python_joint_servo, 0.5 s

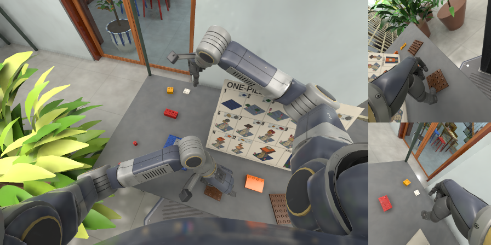R joints 31 70 -72 95 41 -84 49, 562 -100 202, 0 -1 -100, 100 8 0, 32, tips 15 14 124, 15 80 126, 7 43 74, -10 41 66, -21 39 60. L joints 4 27 -80 102 50 -76 -39, 170 -133 36, 0 0 -100, 52 85 0, 34, tips 15 -14 110, 15 -80 111, 6 -44 74, -10 -40 66, -22 -39 60. Torso joints 538. Base. Camera 100 -9 643, 51 -6 -86, -12 -99 0
right.servo_j([0.541, 1.221, -1.262, 1.652, 0.720, -1.474, 0.859])
right.gripper.move(0.032)
right.move_thumb(0.015, 0.014, 0.124)
right.move_index(0.015, 0.080, 0.126)
right.move_middle(0.007, 0.043, 0.074)
right.move_ring(-0.010, 0.041, 0.066)
right.move_little(-0.021, 0.039, 0.060)
left.servo_j([0.071, 0.463, -1.392, 1.778, 0.871, -1.330, -0.681])
left.gripper.move(0.034)
left.move_thumb(0.015, -0.014, 0.110)
left.move_index(0.015, -0.080, 0.111)
left.move_middle(0.006, -0.044, 0.074)
left.move_ring(-0.010, -0.040, 0.066)
left.move_little(-0.022, -0.039, 0.060)
torso.move(0.538)
base.move(0.000, 0.000, 0.000)

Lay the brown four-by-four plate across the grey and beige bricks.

right.servo_j([0.538, 1.222, -1.262, 1.650, 0.720, -1.474, 0.860])
right.gripper.move(0.033)
right.move_index(0.015, 0.079, 0.126)
right.move_little(-0.021, 0.039, 0.059)
left.servo_j([0.106, 0.430, -1.421, 1.745, 0.853, -1.303, -0.729])
left.gripper.move(0.033)
left.move_thumb(0.015, -0.013, 0.110)
left.move_middle(0.006, -0.043, 0.074)
left.move_ring(-0.010, -0.040, 0.065)
left.move_little(-0.021, -0.039, 0.060)
